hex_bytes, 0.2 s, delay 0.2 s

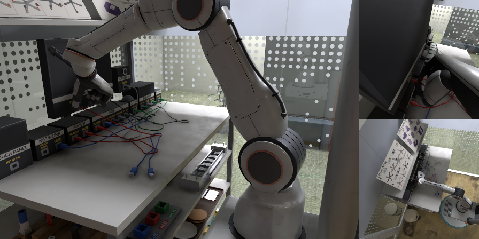R -364 290 1060, -43 88 19, 40 0 92, 0, tips 26 52 154, 26 79 156, 9 64 88, -15 61 79, -31 59 72. Base. Camera 415, 0 30 95, 100 1 0

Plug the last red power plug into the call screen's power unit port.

83280280D800800800FFE7F67DA8137F482681E800800800800800800800800800800800800
